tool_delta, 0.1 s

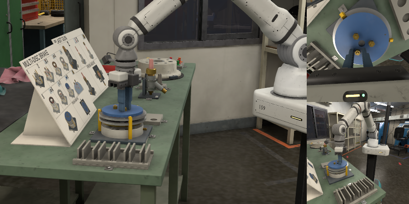R -85 439 1602, -1 100 1, 61 0 80, 20. Base. Camera 545, 0 25 97, 100 -2 0

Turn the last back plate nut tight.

R500500500501500487480 B500500500
